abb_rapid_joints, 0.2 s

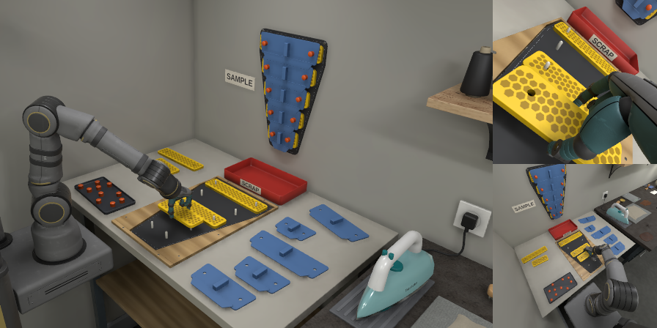R joints 26 -2 -22 128 50 42 -78, 370 -181 49, 2 14 -99, 100 -1 2, 34, tips 13 8 105, 12 71 106, 5 37 53. Torso joints 484. Base. Camera -373 -1127 809, 66 60 -44, 69 -72 4
MoveAbsJ [25.6,-2.0,-21.5,127.9,49.6,42.3,-78.3], vmax, fine, tool0;
g_MoveTo 33.9;
Set_thumb [12.7,7.7,104.5];
Set_index [12.5,71.0,105.6];
Set_middle [5.1,37.5,53.0];
Set_torso [483.6];
Set_base [0.0,0.0,0.0];

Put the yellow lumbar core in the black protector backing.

MoveAbsJ [25.4,-1.0,-21.5,128.9,51.7,40.9,-80.3], vmax, fine, tool0;
g_MoveTo 18.9;
Set_thumb [13.7,22.5,103.4];
Set_index [13.5,56.6,104.6];
Set_middle [5.1,37.5,52.9];
Set_base [0.1,0.1,0.0];
